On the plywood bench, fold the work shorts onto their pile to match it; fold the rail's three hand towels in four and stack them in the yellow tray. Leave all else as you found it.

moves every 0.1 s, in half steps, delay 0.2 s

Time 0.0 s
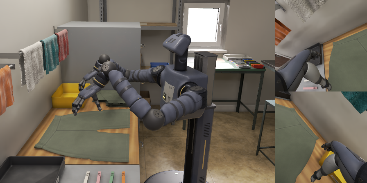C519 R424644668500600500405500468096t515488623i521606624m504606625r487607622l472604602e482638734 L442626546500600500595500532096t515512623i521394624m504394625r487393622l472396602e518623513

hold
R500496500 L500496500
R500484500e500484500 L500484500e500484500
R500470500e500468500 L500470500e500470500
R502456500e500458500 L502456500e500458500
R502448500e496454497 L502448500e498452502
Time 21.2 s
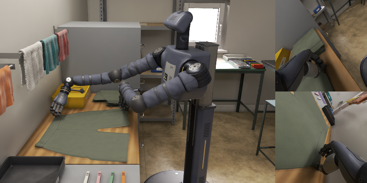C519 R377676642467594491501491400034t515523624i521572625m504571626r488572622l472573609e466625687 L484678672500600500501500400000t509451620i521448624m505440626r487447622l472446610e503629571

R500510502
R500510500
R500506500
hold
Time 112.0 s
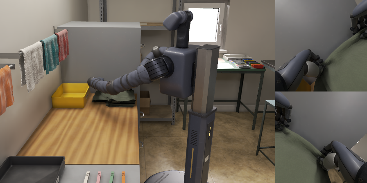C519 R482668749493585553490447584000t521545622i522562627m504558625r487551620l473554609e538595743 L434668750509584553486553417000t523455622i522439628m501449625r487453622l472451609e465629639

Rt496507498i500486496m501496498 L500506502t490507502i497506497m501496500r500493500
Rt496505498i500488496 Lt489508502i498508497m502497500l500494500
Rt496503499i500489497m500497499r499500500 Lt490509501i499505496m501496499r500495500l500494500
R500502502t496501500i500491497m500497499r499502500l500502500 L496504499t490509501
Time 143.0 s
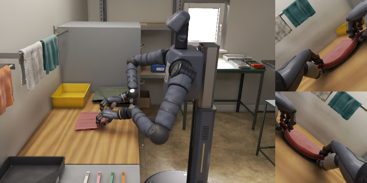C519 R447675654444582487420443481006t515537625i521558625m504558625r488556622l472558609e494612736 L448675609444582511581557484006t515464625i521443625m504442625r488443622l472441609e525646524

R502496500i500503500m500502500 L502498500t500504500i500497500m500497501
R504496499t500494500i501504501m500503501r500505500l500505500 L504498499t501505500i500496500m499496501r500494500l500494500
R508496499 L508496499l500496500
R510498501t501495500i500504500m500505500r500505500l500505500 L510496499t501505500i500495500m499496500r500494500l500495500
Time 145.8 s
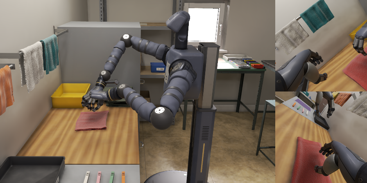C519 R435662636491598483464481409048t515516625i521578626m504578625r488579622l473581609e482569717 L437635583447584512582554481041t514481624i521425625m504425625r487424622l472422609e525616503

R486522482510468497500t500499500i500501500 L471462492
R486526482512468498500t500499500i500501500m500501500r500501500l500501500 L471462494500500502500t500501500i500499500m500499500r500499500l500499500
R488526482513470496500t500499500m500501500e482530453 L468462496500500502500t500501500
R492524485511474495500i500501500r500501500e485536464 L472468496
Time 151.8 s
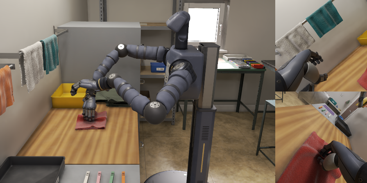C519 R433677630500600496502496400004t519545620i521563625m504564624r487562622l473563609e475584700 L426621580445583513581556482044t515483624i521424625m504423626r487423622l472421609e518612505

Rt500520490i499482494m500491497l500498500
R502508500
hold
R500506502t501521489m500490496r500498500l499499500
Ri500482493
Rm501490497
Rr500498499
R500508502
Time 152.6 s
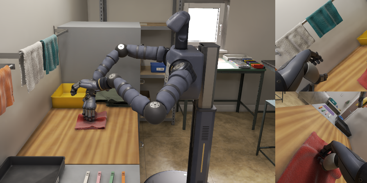C519 R433677630500600496502496400003t519544620i521563625m504563625r487559622l472560609e475584700 L426621580445583513581556482044t515483624i521424625m504423626r487423622l472421609e518612505

Rt500522489i499481493l500499500
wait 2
R500494500m500490496r501498500
R500486502
R500474502502500498500t501522488l500499500e503486508
R500462500i500480493e506484517
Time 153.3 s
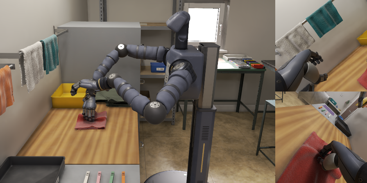C519 R433676630500600496502496400003t519545621i520563625m504562625r487559622l472559609e475582700 L426621580445583513581556482044t515483624i521424625m504423626r487423622l472421609e518612505

R500452500502502500500e506476517
R500452500500504500500t501523488r500498499
R500454500500506500500m500490496
R498454500498508500500
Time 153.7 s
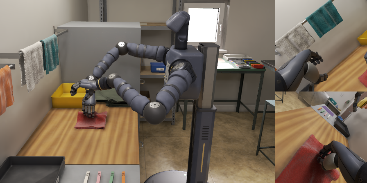C519 R433670630500600497501497400003t519544621i521563626m504562625r488558622l472558609e476580703 L426621580445583513581556482044t515483624i521424625m504423626r487423622l472421609e518611505

R498454502498508500500i498480492
R500456502498508500500r500498500l500499500
R500454502500508500500
R500454502500508500500
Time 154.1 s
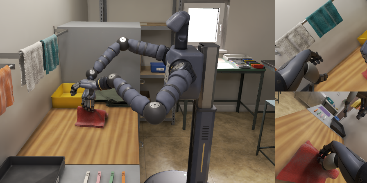C519 R432659630500600496495496400003t519544621i521563626m503561625r488557622l472558609e478571705 L426621580445583513581556482044t515483624i521424625m504423626r487423622l472421609e518611505

R498454502498508500500
R498456502498506500500
R497454504498508500500e512476514
R499456504498508500500e512480516
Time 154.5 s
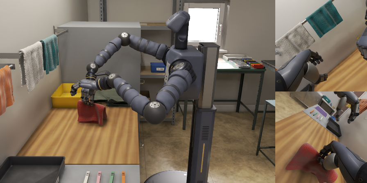C519 R432650630500600495490495401003t518544621i520563626m503561625r487557622l472557609e480565706 L426621580445583513581556482044t515483624i521424625m504423626r487423622l472421609e518611505

R500464502498506500500e510482512
R498474502500504500500e507486505
R500486500
hold
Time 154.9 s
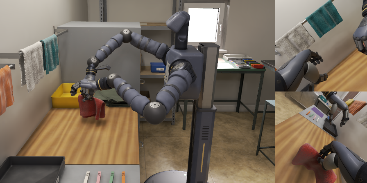C519 R432641631499600494485494401003t518544621i520563626m503561625r487557622l472557609e482560709 L426621581445583513581556482044t515483624i521424625m504423626r487423622l472421609e518611505

R500500500
hold
hold
hold
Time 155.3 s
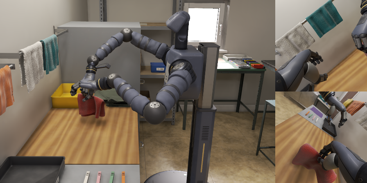C519 R432640631499600494485494401003t518544621i520563626m503561625r487557622l472557609e482559709 L426621580445583513581556482044t515483624i521424625m504423626r487423622l472421609e518612505

hold
hold
hold
hold
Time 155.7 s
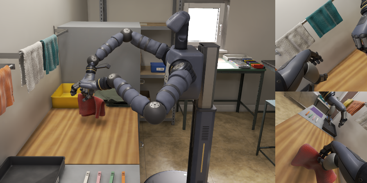C519 R432640631499600494485494401003t518544621i520563626m503561625r487557622l472557609e482559709 L426621580445583513581556482044t515483624i521424625m504423626r487423622l472421609e518612505

hold
hold
hold
hold
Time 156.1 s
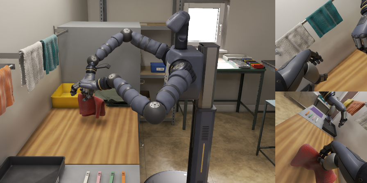C519 R432640631499600494485494401003t518544621i520563626m503561625r487557622l472557609e482559709 L426621580445583513581556482044t515483624i521424625m504423626r487423622l472421609e518612505

hold
hold
hold
hold
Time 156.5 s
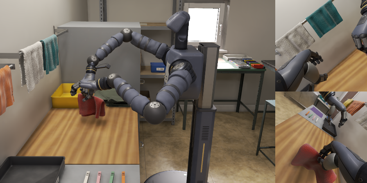C519 R432640631499600494485494401003t518544621i520563626m503561625r487557622l472557609e482559709 L426621580445583513581556482044t515483624i521424625m504423626r487423622l472421609e518612505

hold
hold
hold
hold
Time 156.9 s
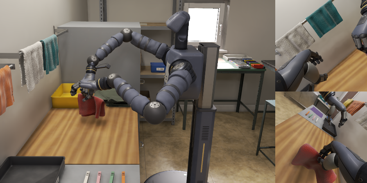C519 R432640631499600494485494401003t518544621i520563626m503561625r487557622l472557609e482559709 L426621580445583513581556482044t515483624i521424625m504423626r487423622l472421609e518612505

hold
hold
hold
hold
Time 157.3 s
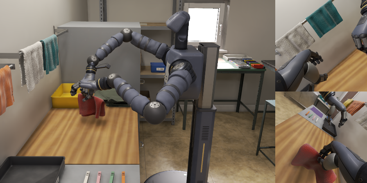C519 R432640631499600494485494401003t518544621i520563626m503561625r487557622l472557609e482559709 L426621580445583513581556482044t515483624i521424625m504423626r487423622l472421609e518612505

hold
hold
hold
hold
hold
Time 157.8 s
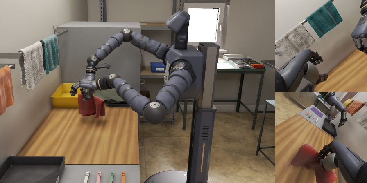C519 R432640631499600494485494401003t518544621i520563626m503561625r487557622l472557609e482559709 L426621580445583513581556482044t515483624i521424625m504423626r487423622l472421609e518612505

hold
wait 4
R496498501495506503500
R492496503489512505500
R487494506483518508500
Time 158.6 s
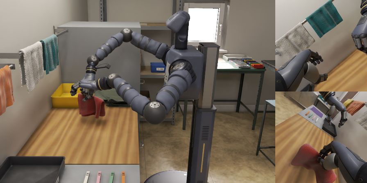C519 R431640631498600493483493402003t518544621i520563626m503561625r487557622l472557609e483559710 L426621580445583513581556482044t515483624i521424625m504423626r487423622l472421609e518612505

R485492508479522509500
R482492510476524511500
R481494509476524511500
R481496509476524511500t502523488i500479492
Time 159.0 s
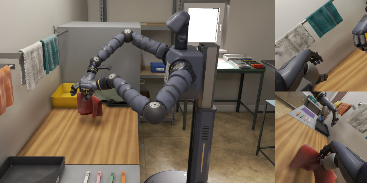C519 R428638632490597480470478407003t517545621i520563626m503562625r487557622l472557609e485562718 L426621581445583513581556482044t515483624i521424625m504423626r487423622l472421609e518612505

R480496511477524509500
R478496515477524509500
R478496515476524511500
R478498515478526511500m501489495
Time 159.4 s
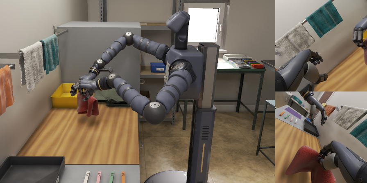C519 R423637634479592466457460419002t517545621i520563626m503562626r487557622l472557609e487570727 L426621580445583513581556482044t515483624i521424625m504423626r487423622l472421609e518612505

R478498515481526509500
R476496515490528503500
R473496516498532498500
R473494516503534496500
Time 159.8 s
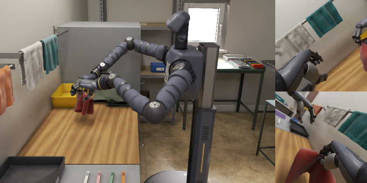C519 R417637637467585460445448435002t516545621i520563626m503562626r487557622l472557609e488577732 L426621581445583513581556482044t515483624i521424625m504423626r487423622l472421609e518612505

R475496521503536494500
R472496528505536495500t503523488
R469496532505536495500e496460469
R467496534505536497500e495474475
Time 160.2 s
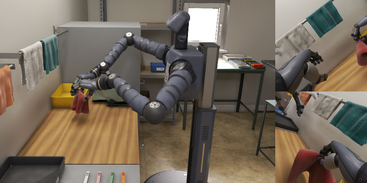C519 R411636642461587471428451450002t516545621i520563626m503562626r487558623l472557609e487566725 L426621580445583513581556482044t515483624i521424625m504423626r487423622l472421609e518612505

R469498532505534497500e495482477
R474498527505528497500e496488483
R481498520503520496500
R490498511
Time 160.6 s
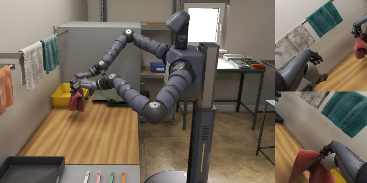C519 R404635649458589483417455467003t515545621i520563626m503563626r487558623l472557609e486562721 L426622580445583513581556482044t515483624i521424625m504423626r487423622l472421609e518612505

R497498504500504500500
hold
hold
hold
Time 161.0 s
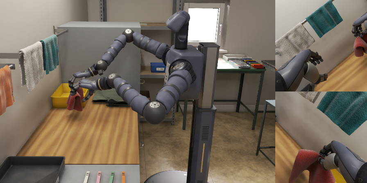C519 R403635651458590485415456471003t515545621i520563626m503563626r487558623l472557609e486562720 L426621581445583513581556482044t515483624i521424625m504423626r487423622l472421609e518611505

hold
Re499524518
Re501546535
Re501562538
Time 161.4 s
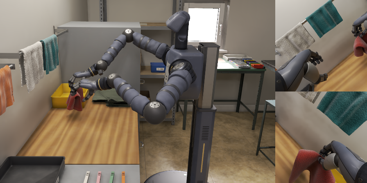C519 R403635650458590486415456471003t515545621i520563626m503563626r487558623l472557609e486562720 L426621580445583513581556482044t515483624i521424625m504423626r487423622l472421609e518612505

Re503564537
Re503568533
Re504566527
Re503568519
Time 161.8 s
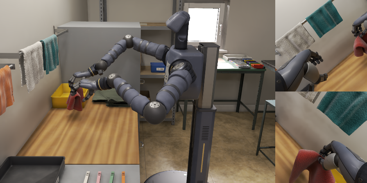C519 R403635650458590486415456471003t515545621i520563626m503563626r487558623l472557609e486577729 L426621581445583513581556482044t515483624i521424625m504423626r487423622l472421609e518612505

Re505570519
Re508570515
Re507572507
Re508572503
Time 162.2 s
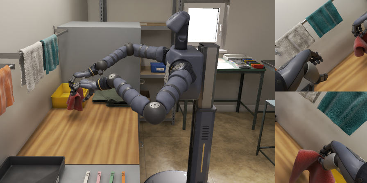C519 R403635651458590485415456471003t515545621i520563626m503563626r487558623l472557609e487591732 L426621580445583513581556482044t515483624i521424625m504423626r487423622l472421609e518611505

Re510572499
Re511576493
Re510572487
Re510570483
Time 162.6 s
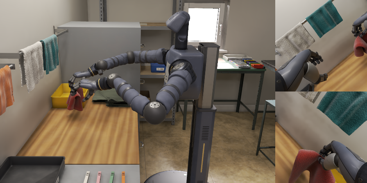C519 R403635651458590486415456471003t515545621i520563626m503563626r487558623l472557609e489606732 L426621580445583513581556482044t515483624i521424625m504423626r487423622l472421609e518611505

Re513572478
Re514574472
Re515572466
Re516572458
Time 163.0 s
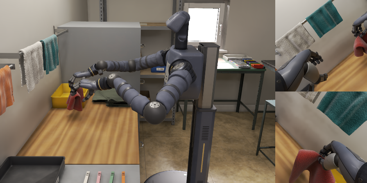C519 R403635651458590485415456471003t515545621i520563626m503563626r487558623l472557609e492621728 L426621580445583513581556482044t515483624i521424625m504423626r487423622l472421609e518611505

Re515568450
Re516566444
Re517562438
Re517554438
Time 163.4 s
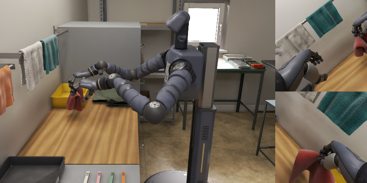C519 R403635651458590485415456471003t515545621i520563626m503563626r487558623l472557609e495636718 L426621580445583513581556482044t515483624i521424625m504423626r487423622l472421609e518612505

R500500500
hold
Re501502496
hold
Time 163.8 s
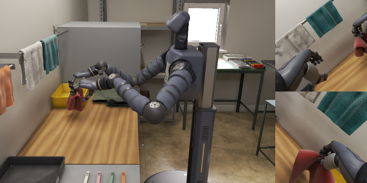C519 R403635650458590485415456471003t515545621i520563626m503563626r487558623l472557609e497643710 L426621580445583513581556482044t515483624i521424625m504423626r487423622l472421609e518612505

hold
hold
hold
hold
hold
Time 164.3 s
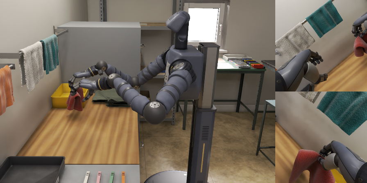C519 R403635651458590485415456471003t515545621i520563626m503563626r487558623l472557609e497643709 L426621581445583513581556482044t515483624i521424625m504423626r487423622l472421609e518612505

hold
R504494513500502498500
R509490525501504496500
R510484542501506492500
R513482552503508490500
R512480558503510490500
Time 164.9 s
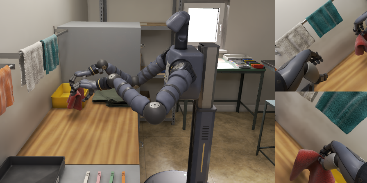C519 R405633656461591487413458473003t515545621i520563626m503563626r487558623l472557609e497642712 L426621580445583513581556482044t515483624i521424625m504423626r487423622l472421609e518612505

R512484556501510490500
R512486556501510490500
R512488558503510490500
R512488558503510490500
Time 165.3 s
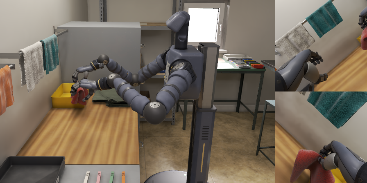C519 R407630668466594491409465479003t515544621i520562626m503563626r487558623l472557609e498640718 L426621580445583513581556482044t515483624i521424625m504423626r487423622l472421609e518612505

R512490558501510490500r500497499
R510492558501510490500
R510494558503510490500
R510496558503510490500
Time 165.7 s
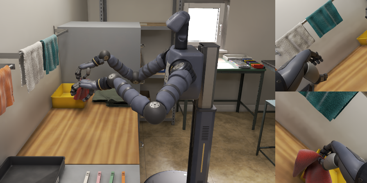C519 R410628680472596495405472485003t514544621i520562626m503563626r487558623l472557609e499637724 L426621580445583513581556482044t515483624i521424625m504423626r487423622l472421609e518612505

R510496558501510490500
R510498560501508490500t505525487
R509500564503508492500
R510502570501506496500
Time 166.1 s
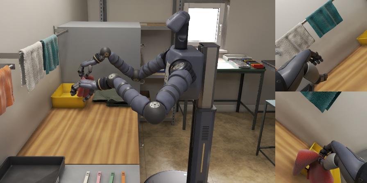C519 R412628693479598498403479491003t514544621i520562626m503562626r487558623l472557609e501634729 L426621580445583513581556482044t515483624i521424625m504423626r487423622l472421609e518612505

R512506574500506498500m501488495
R512508572500506498500
R509510566501506496500
R505512549501506496500i500480492l500499500
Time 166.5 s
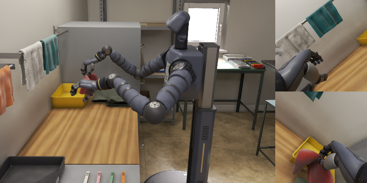C519 R415629708481598499402481495003t514544621i520562626m503562626r487558623l472557609e506634736 L426621581445583513581556482044t515483624i521424625m504423626r487423622l472421609e518612505

R501518533
R490526515500504498500
R473536504r501496499
R458544498
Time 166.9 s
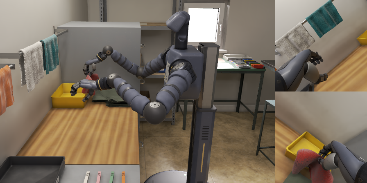C519 R415633716483599500401483498003t515544622i522561626m503562626r487558623l472556609e509634739 L426621581445583513581556482044t515483624i521424625m504423626r487423622l472421609e518612505

R450542499502500502500
R448536499501500504500
R448528499499500506500i498480492
R448528499499500506500
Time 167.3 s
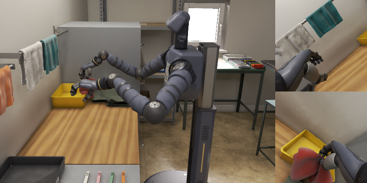C519 R405641716483598500402483498003t515544622i522561626m503562626r487558623l472556609e506635734 L426621580445583513581556482044t515483624i521424625m504423626r487423622l472421609e518612505

R450530497501500508500
R454534500501500508500
R456540500501500508500
R458542500501502510500
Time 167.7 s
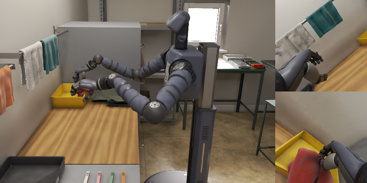C519 R394648716478598500402478498003t514544621i520562626m503562626r487558623l472556609e501635729 L426621580445583513581556482044t515483624i521424625m504423626r487423622l472421609e518612505

R460542498501502510500
R460542498499500510500
R458542498499500510500
R460544498501500510500
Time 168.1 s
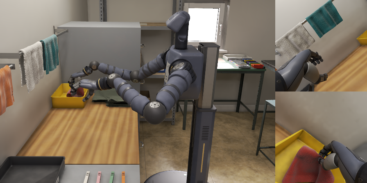C519 R384657716472596500404472498003t514544621i520562626m503563626r487558623l472556609e498636724 L426621580445583513581556482044t515483624i521424625m504423626r487423622l472421609e518612505

R460542500501502510500
R462544501501502510500
R464544499501500510500
R472536500501500508500
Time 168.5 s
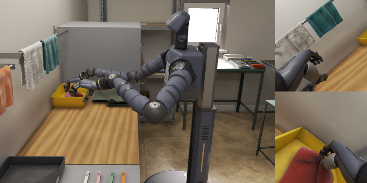C519 R375666716465594500406465498003t514544621i520562626m503563626r487558623l472556609e494635718 L426621580445583513581556482044t515483624i521424625m504423626r487423622l472421609e518612505

R480526499499500506500
R490514501
Rr501492497
hold
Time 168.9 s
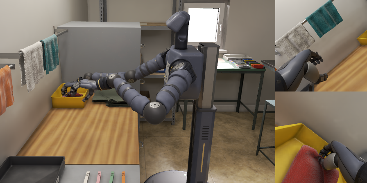C519 R371672715462592499408462498003t514545621i520562626m503563626r487558623l472556609e491633714 L426621580445583513581556482044t515483624i521424625m504423626r487423622l472421609e518612505

hold
Rr501494497
hold
R498502500
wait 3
